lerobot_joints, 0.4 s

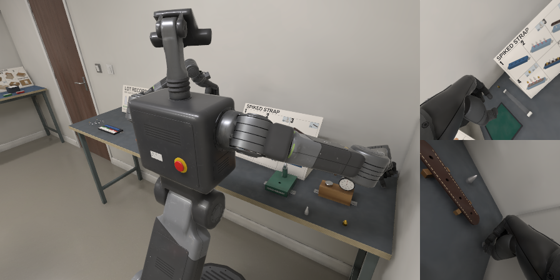R joints 56 53 -71 51 57 -32 -1, 588 -558 22, 4 -38 -93, 100 10 1, 0, tips 15 36 125, 17 51 125, 6 44 70, -10 41 63, -21 40 56. L joints 64 54 -42 112 65 -88 30, 481 249 302, 0 0 -100, -97 26 0, 12, tips 15 -28 124, 15 -66 125, 6 -44 74, -10 -40 66, -21 -39 59. Torso joints 392. Base. Camera -489 -477 699, 70 55 -45, 59 -81 -7
{"right_j1.pos": 56.4, "right_j2.pos": 52.7, "right_j3.pos": -70.9, "right_j4.pos": 50.9, "right_j5.pos": 57.0, "right_j6.pos": -31.9, "right_j7.pos": -1.4, "right_grip.pos": 0, "right_thumb_x.pos": 14.9, "right_thumb_y.pos": 36.2, "right_thumb_z.pos": 125.0, "right_index_x.pos": 16.7, "right_index_y.pos": 51.0, "right_index_z.pos": 125.4, "right_middle_x.pos": 6.2, "right_middle_y.pos": 43.6, "right_middle_z.pos": 69.9, "right_ring_x.pos": -9.8, "right_ring_y.pos": 40.8, "right_ring_z.pos": 62.5, "right_little_x.pos": -21.3, "right_little_y.pos": 39.5, "right_little_z.pos": 56.2, "left_j1.pos": 64.4, "left_j2.pos": 54.4, "left_j3.pos": -42.1, "left_j4.pos": 112.3, "left_j5.pos": 64.8, "left_j6.pos": -88.1, "left_j7.pos": 30.4, "left_grip.pos": 13, "left_thumb_x.pos": 14.6, "left_thumb_y.pos": -27.6, "left_thumb_z.pos": 123.9, "left_index_x.pos": 15.1, "left_index_y.pos": -65.6, "left_index_z.pos": 124.9, "left_middle_x.pos": 6.4, "left_middle_y.pos": -43.7, "left_middle_z.pos": 74.3, "left_ring_x.pos": -9.8, "left_ring_y.pos": -39.8, "left_ring_z.pos": 66.0, "left_little_x.pos": -21.5, "left_little_y.pos": -39.5, "left_little_z.pos": 59.4, "t1.pos": 391.6, "forward.pos": 0.0, "left.pos": 0.0, "turn_left.pos": 0.0}

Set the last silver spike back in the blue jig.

{"right_j1.pos": 55.9, "right_j2.pos": 54.5, "right_j3.pos": -70.7, "right_j4.pos": 56.8, "right_j5.pos": 52.4, "right_j6.pos": -34.1, "right_j7.pos": 4.6, "right_grip.pos": 0, "right_thumb_x.pos": 15.2, "right_thumb_y.pos": 42.9, "right_thumb_z.pos": 123.4, "right_index_x.pos": 17.2, "right_index_y.pos": 49.6, "right_index_z.pos": 124.9, "right_middle_x.pos": 6.2, "right_middle_y.pos": 43.6, "right_middle_z.pos": 70.5, "right_ring_x.pos": -9.9, "right_ring_y.pos": 41.0, "right_ring_z.pos": 62.5, "right_little_x.pos": -21.0, "right_little_y.pos": 39.5, "right_little_z.pos": 56.7, "left_j1.pos": 64.4, "left_j2.pos": 54.4, "left_j3.pos": -42.1, "left_j4.pos": 112.3, "left_j5.pos": 64.8, "left_j6.pos": -88.1, "left_j7.pos": 30.4, "left_grip.pos": 12, "left_thumb_x.pos": 14.4, "left_thumb_y.pos": -28.1, "left_thumb_z.pos": 123.9, "left_index_x.pos": 14.9, "left_index_y.pos": -65.4, "left_index_z.pos": 124.9, "left_middle_x.pos": 6.3, "left_middle_y.pos": -43.9, "left_middle_z.pos": 74.6, "left_ring_x.pos": -9.8, "left_ring_y.pos": -39.8, "left_ring_z.pos": 66.0, "left_little_x.pos": -21.2, "left_little_y.pos": -39.5, "left_little_z.pos": 59.0, "t1.pos": 391.6, "forward.pos": -0.1, "left.pos": 0.1, "turn_left.pos": 0.0}
